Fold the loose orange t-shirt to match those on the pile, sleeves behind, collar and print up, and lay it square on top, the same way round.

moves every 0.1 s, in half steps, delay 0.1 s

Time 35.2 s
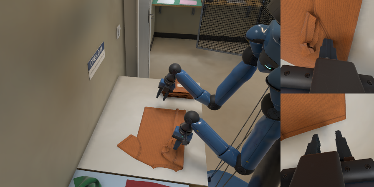C535 R534730563468595506407468517036e615721540 L549751475475597505590526466000e622728429

R492498501500500498500 L479500509
R492498501 L479500511500500498500
R492496499 L477500511500500498500
R490496499 L475500510500500498500
R490496501 L475498512500500498500
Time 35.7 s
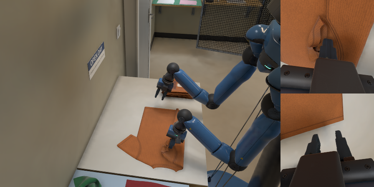C535 R532729563469595506407469517036e612720541 L543751477478598504591522466000e616727433

R492496501 L475498512500500496500
R492496501500500498500 L475500512
R492498501 L473500512500500498500
R492498501 L473500510498500498500
R492496499 L473498510498500498500
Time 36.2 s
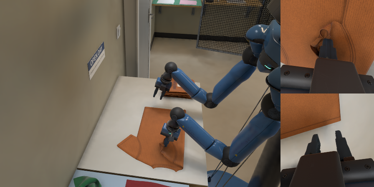C535 R529728564470595506406470517036e610718541 L536751481481598504592519466000e608724438

R492496499 L473498512500500498500
R492498501 L471500514500500498500
R490496501498500498500 L471500516500500498500
R490496501 L471500516500500498500
R492496501 L471500514500500498500
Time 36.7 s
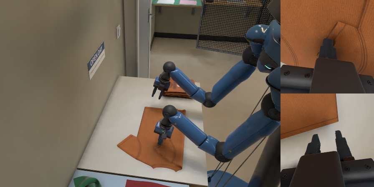C535 R527728564471596505406470517036e607717542 L528751485483599503592517465000e601721442

R494498500 L471500512500500498500
R494498500 L469500510500500498500
R492496499 L469500510500500498500
R492496501 L467496508500498498500
R492496501500500498500 L466488504500496498500
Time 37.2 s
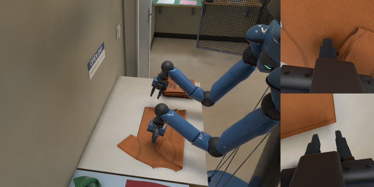C535 R525727564471596505406471517036e605716542 L520751488486599503593514465000e593717446

R494498502 L464480502500494500500
R494498500 L466472498500494500500
R494496500 L470466492502494502536
R494496500 L477462487502494504500
R494498500 L481460481502494506500
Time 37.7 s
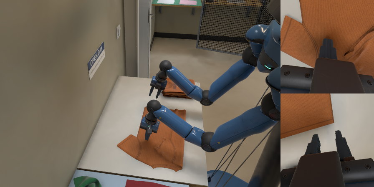C535 R523726564472596505406472517036e603714543 L510746488486599503594514470000e585712449

R494498500 L482454473503494508500
R494498500 L482450465503494508500
R496498500500500498500 L482450463501494508500
R496498500 L482452463501492508500
R496496500 L486458465503494508500
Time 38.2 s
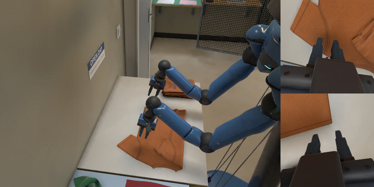C535 R521726564473596505405472517036e601713543 L505733480479598504595521476029e582711446

R496496500 L490466469503494508500
R496498500 L493476478502494506500
L497484486502494506500
R498500502 L498492494
hold
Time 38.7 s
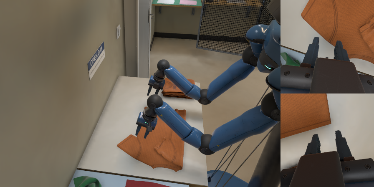C535 R520726564473596505405473517036e600713543 L502724473472596506594529483036e581711444

R500498500
hold
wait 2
R500506500e500506500 L500506500e500506500
R500522500e500522500 L500520500e500522500
R502538500e500538500 L500536500e500536500
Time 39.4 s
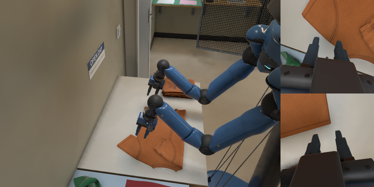C535 R520726564473596505405472517036e600713543 L502725473471596506594529483036e581711444

R500546500e502544500 L500546500e502544500
R500548500e502544500 L500548500e504544498
R500542500e502542500 L500544500e502542500
R500530500e496538502 L500530500e496538502
R500514500e496522502 L502512500e496522502
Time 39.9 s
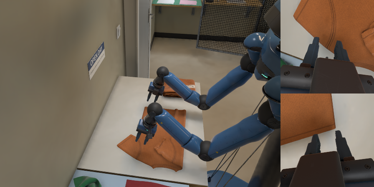C535 R520738564473596505405473517036e601724543 L502737473472596506594529483036e582723443

hold
hold
hold
R502500500 L500502500
hold
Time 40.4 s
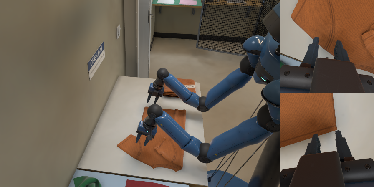C535 R520740564473596505405472517036e600727543 L502739473471596506594529483036e581725444

R500500500500500498500 L496500500500500496500
R498502500498500496500 L492500501499500492500
R496504500498500494500 L482504505499500492500
R496506500498500494500 L473506508499500492500
R494508500500500494500 L467506512499500490500
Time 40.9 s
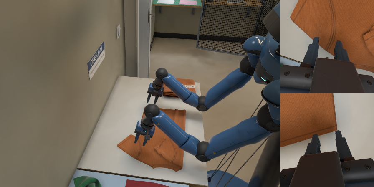C535 R519741565476597504405475517036e599726544 L500739474476597505595525483036e578723445

R492508501500500494500 L463508512499500490500
R492510501498500494500 L461510512499500492500
R494512502498500494500 L457510513499500492500
R494512502498500496500 L457510513499500490500
R492512499500500496500 L459510513499500492500
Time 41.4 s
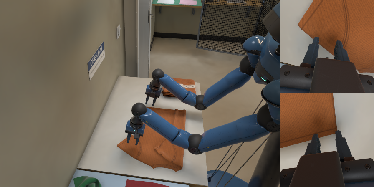C535 R517743565482598503403481517036e596724544 L489742477485599503597515482036e567713448

R492512501500500494500 L463510512499500492500
R494512502498500494500 L467510510499500492500
R496512502498500494500 L473512508499500492500
R496510500498500494500 L482512507499500492500
R498510500 L490510503
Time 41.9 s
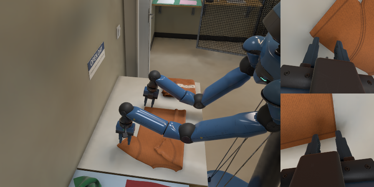C535 R515747565487599502402487517036e593722544 L480746480495600501598506482036e557698451

R500512500500500496500 L496512502500500498500
R500514500500500494500 L498516502500500498500
R498514500498500494500 L496516502
R500516500498500494500 L496518502500500498500
R500514500 L496518500
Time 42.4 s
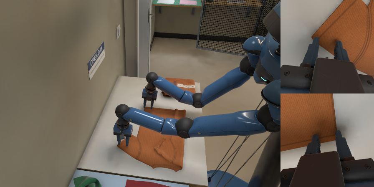C535 R515751565492600501402492518036e592720545 L478750481498600501598502482036e554692452

R500512500500500496500 L496516500
R500510500498500494500 L500514500500500498500
R500508500498500494500 L500510502
R500508500 L498506502
R500508500500500498500 L500506500
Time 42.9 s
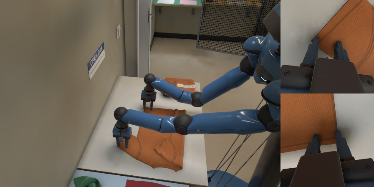C535 R515754565497600501402497518036e590719545 L477754481500600501598500482036e551686453

hold
hold
R500506500500500500495 L500506500498500498495
hold
L500506500500500500500
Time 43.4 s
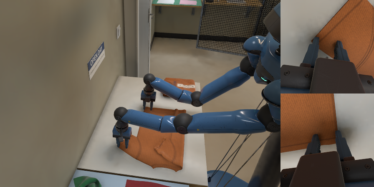C535 R515754565498600501402498518036e589718545 L477754481500600501598500482036e551685453

hold
L502506500
R500506500
R500506500500500500496 L500506500500500500496
R502506500 L502506500
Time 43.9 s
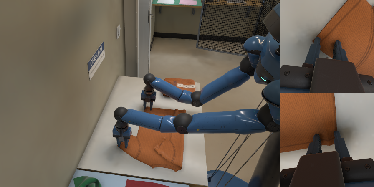C535 R515754565498600501402498518031e589718545 L477754481500600501598500482031e551686453

R502506500498500500496 L504506500500500500496
R504506498 L506506500
R504506498500500500496 L506506498498500498496
R506506498 L506506498
R504506500500500500496 L506506500500500500496
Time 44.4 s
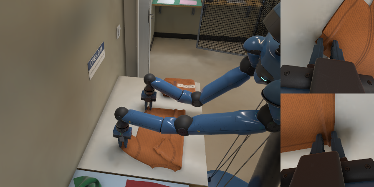C535 R516754565499600500402499518019e590719545 L478754481500600501598500482020e552688453

R504506500 L506506498
R504506500500500500497 L506506498500500498496
R506506498 L506506498
R506506498500500500494 L506506498500500500494
R506506498500500500494 L506506498500500500494
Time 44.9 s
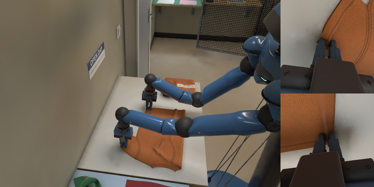C535 R517754565499600501402498518013e591720545 L479754481500600501598500482012e553691452

L506506498
R504506500 L506506498
R506506500 L506506500
hold
hold
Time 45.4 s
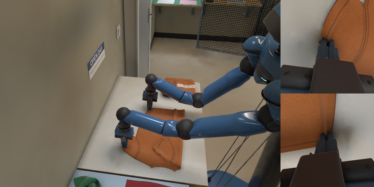C535 R518754564498600501402498518005e592721545 L480754481500600501598501482005e555694452

hold
R502498500500500506500 L504490498500500506500
R504488498501500512500 L508474499501500512500
R506484498503500516500 L512466499503500516500
R506484498503500516500 L514466497503500516500
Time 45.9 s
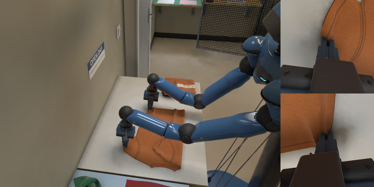C535 R518752564492600501402492518005e594723544 L481750481493600502598507482005e558700451

R506486500503500516500 L516468495503500516500
R506488500503500516500 L516468495503500516500
R508490499503500516500 L520468495501500514500
R510488499503500514500 L524468496501500514500
R512486499503500514500 L528468496503500516500
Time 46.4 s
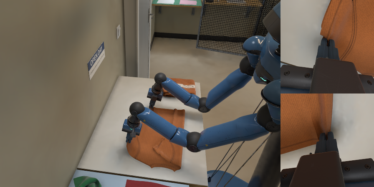C535 R520749564477597504404476517005e601728543 L486741479478597504596522483005e567712449

R512486497501500514500 L532468494503500514500
R512488497501500514500 L536468494503500514500
R514488497503500514500 L539470492501500514500
R516490497503500514500 L541472493501500514500
R516490497503500514500 L545474493501500512500
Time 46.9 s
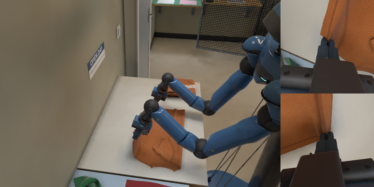C535 R524745563464593507409463516005e609733541 L495732477464593507592537484005e576721447

R518490497501500514500 L549480493503500512500
R518492497501500512500 L551482491503500512500
R520494497503500512500 L551486489501500512500
R520494497503500512500 L551490491501500512500
R520496497501500510500 L553496491501500510500
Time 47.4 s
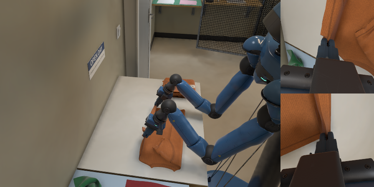C535 R529743562452587509414452515005e619737538 L509727475453588509586548484004e588729444

R520498497501500510500 L553500491501500510500
R518500495501500510500 L553504491501500510500
R518502495501500510500 L551508491501500510500
R518504497501500510500 L549514491501500508500
R518504497501500508500 L547518491501500508500
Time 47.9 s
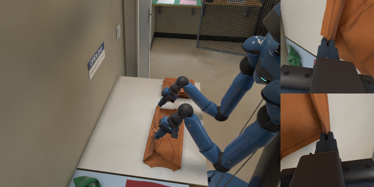C535 R534743561444582510419443515005e628740536 L524728473444582511581557485004e602737439

R516504497501500508500 L543520493501500508500
R514506497501500508500 L538522494501500508500
R514508499502500506500 L534526494502500506500
R512510499502500506500 L532528494502500506500
R510510499502500506500 L530528494502500506500
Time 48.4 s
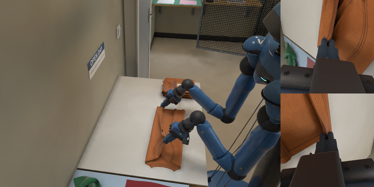C535 R538745561438578511423437514005e638742533 L535734471439578512577563486004e618742431

R510508499502500506500 L526528496500500504500
R508508499 L520530497500500504500
R506510498500500504500 L518530497502500504500
R506512498 L516530497
R506510498500500502500 L512528497500500502500
